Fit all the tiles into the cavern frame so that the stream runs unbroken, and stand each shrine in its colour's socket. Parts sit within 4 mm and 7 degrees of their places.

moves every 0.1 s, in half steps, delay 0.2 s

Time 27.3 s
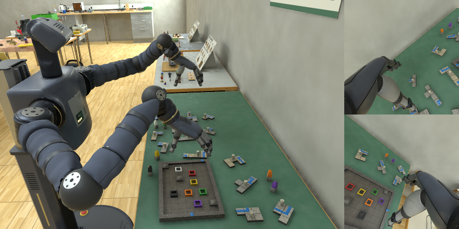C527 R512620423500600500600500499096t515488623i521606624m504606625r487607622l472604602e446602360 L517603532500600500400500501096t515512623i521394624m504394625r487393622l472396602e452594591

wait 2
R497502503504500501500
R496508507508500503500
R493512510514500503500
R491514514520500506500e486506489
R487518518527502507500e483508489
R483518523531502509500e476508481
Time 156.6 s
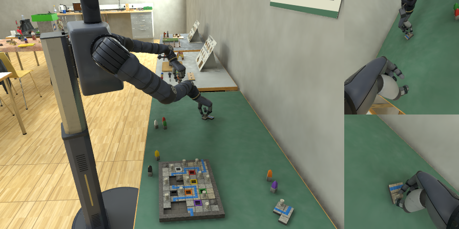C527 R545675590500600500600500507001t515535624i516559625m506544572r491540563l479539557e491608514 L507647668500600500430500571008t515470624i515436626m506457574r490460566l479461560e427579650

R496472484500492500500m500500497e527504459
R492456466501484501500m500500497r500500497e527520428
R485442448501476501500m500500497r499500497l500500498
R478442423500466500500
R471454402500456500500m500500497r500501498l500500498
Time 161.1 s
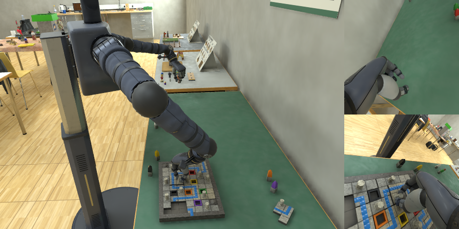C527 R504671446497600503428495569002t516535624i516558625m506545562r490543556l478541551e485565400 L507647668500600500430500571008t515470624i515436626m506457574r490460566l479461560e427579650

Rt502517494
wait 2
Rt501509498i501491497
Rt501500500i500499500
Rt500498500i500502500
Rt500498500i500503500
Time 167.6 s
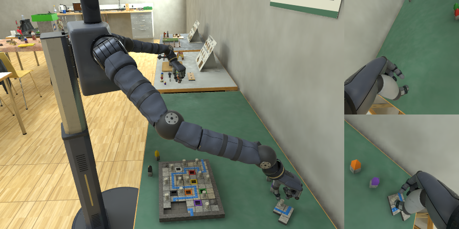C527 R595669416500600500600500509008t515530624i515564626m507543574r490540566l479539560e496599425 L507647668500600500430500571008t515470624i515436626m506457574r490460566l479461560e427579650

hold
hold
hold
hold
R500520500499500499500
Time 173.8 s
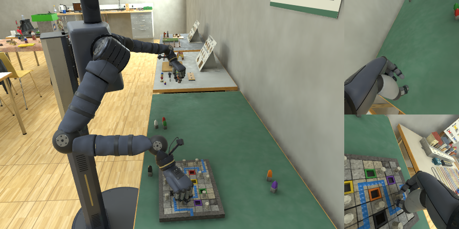C527 R506672418498600497574499433005t515533625i516560625m507545563r490543555l478542551e408615433 L507647668500600500430500571008t515470624i515436626m506457574r490460566l479461560e427579650

Ri500502500m500499504r500498504l500498503
Ri500502500r500499503
R500492500i500501500m499499508r500498507l501498506
R500478500r500499504
R506468500500498500500
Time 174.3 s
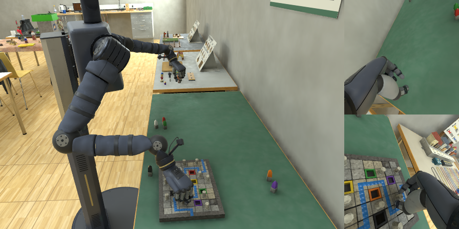C527 R506672418498600497574499433009t515530624i515564626m507544566r490542559l478540553e407614433 L507647668500600500430500571008t515470624i515436626m506457574r490460566l479461560e427579650

R514462503500494500500m500500502r500500502l500500502
R541472507500482500500m500500502r500500502l500500502e531490461
R568488512500470500500m500500502r500500502e555492445
R596498518500458500500m500500502r500500502
R613500520503450500500r500500502l500500501
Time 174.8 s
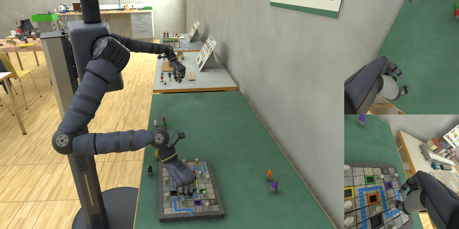C527 R510664419498600496578499438009t515530624i515564626m506543572r490541563l478539558e411613428 L507647668500600500430500571008t515470624i515436626m506457574r490460566l479461560e427579650

R620500522503448500500
R623500525501446499500
R623498525501444499500
R621498523503446500500
R621500523504446499500
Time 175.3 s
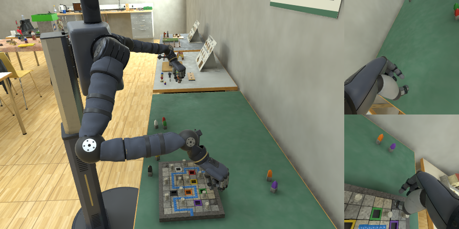C527 R543664425499600497599500485009t515530624i515564626m506543574r490541566l478539559e446606409 L507647668500600500430500571008t515470624i515436626m506457574r490460566l479461560e427579650

R620500522504448499500
R613498518501452499500
R605496515501456499500
R596498515501458499500
R588498518501460499500
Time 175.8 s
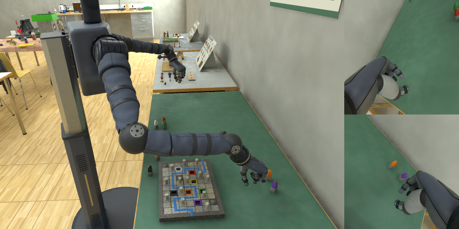C527 R575664431500600498595501533009t515530624i515564626m506543574r490541566l478539559e480598411 L507647668500600500430500571008t515470624i515436626m506457574r490460566l479461560e427579650

R575498519501466499500
R549498513501478499500
R523500506500490500500
R506500500499496499500
R500500500
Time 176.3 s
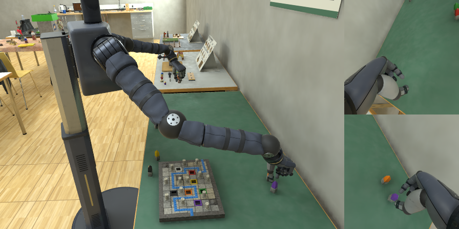C527 R595664435500600500581500558009t515530624i515564626m506543574r490541566l478539559e501597429 L507647668500600500430500571008t515470624i515436626m506457574r490460566l479461560e427579650

hold
hold
R501526501
R500548503
R499536501
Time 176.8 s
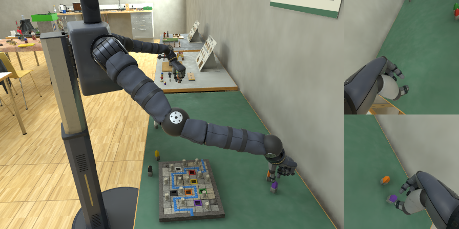C527 R595664435501600500581500559009t515530624i515564626m506543574r490541566l478539559e502598430 L507647668500600500430500571008t515470624i515436626m506457574r490460566l479461560e427579650

R500510500
hold
hold
hold
hold
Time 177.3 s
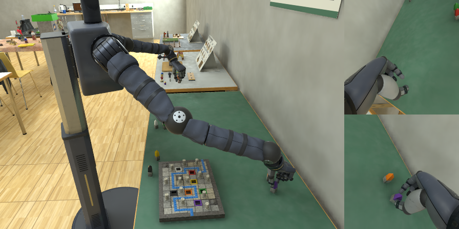C527 R595670436500600500581500559009t515530624i515564626m506543574r490541566l478539559e503599433 L507647668500600500430500571008t515470624i515436626m506457574r490460566l479461560e427579650

R500502500t500505500i500494500
hold
R500502500t500505500i501494500
Rt500501500
Rt500507498i501492498r500500499
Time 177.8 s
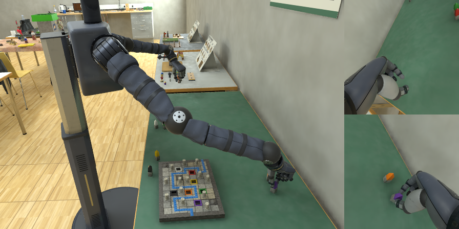C527 R595671436500600500581500559004t515533625i515560626m506543574r490541566l478539559e503599433 L507647668500600500430500571008t515470624i515436626m506457574r490460566l479461560e427579650

Rt501513496i502486495m500500497r500500497l501500498
Rt502518494i503482493
Ri503483493m500500497r500500497l501501497
R499500499500502500500t502519493i503482493m500500497r500500497
R494490497m500500497l500500498
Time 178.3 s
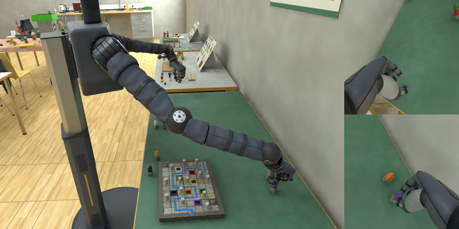C527 R595671436501600500581500559001t515534624i516558626m506543571r490541563l479540558e504599434 L507647668500600500430500571008t515470624i515436626m506457574r490460566l479461560e427579650

R487476496500504500500m500500497r500500497l500500498
R469458491500508500500
R451444490500510500500t502518494m500500497r500501497l500501498
R436444487501514499500
R425458484501516499500m500500497r500501497l500501498e419458412
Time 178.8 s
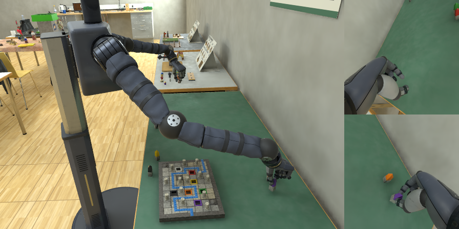C527 R592666435500600499583500556001t515534624i516558626m506543568r490541560l479540555e496600426 L507647668500600500430500571008t515470624i515436626m506457574r490460566l479461560e427579650

R419468484501518501500e420444419
R414480487501518501500m500501498r499501498l500501498e416466440
R411494487503518500500e405508467
R408500481503522500500e394534489
R397500475500524500500e384532496
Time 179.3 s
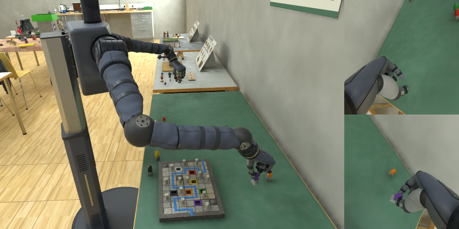C527 R569655430501600499591499541002t515534624i516558626m506544564r490542556l478542552e468592402 L507647668500600499430500571008t515470624i515436626m506457574r490460566l479461560e427579650

R386500472499526501500
R384502471499528501500
R386502472499528501500
R391502472500526500500
R404508477500522500500
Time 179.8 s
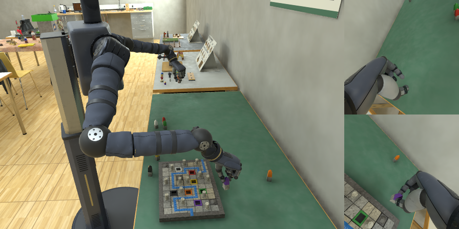C527 R539655424502600499598499518002t515534624i516558626m507545564r490542556l478542551e434597403 L507647668500600500430500571008t515470624i515436626m506457574r490460566l479461560e427579650

R431526484499516501500
R458540488499510501500
R480540494
R493530499
R499520499
